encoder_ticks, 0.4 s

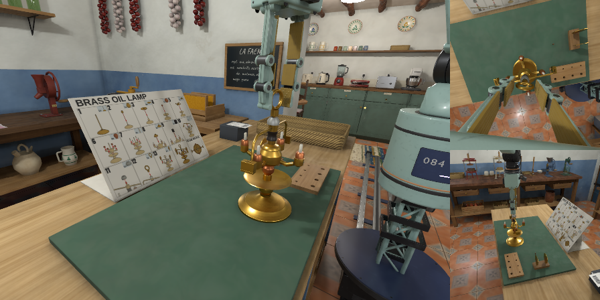R joints 33 35 94 0 51 77, 707 -433 299, 0 0 -100, -94 34 0, 56. Torso joints 162. Camera 1180 -260 355, -79 -50 -35, -55 84 3
2419,2446,3116,2048,2630,2926,56,162

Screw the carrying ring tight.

2419,2445,3117,2048,2629,2498,56,162
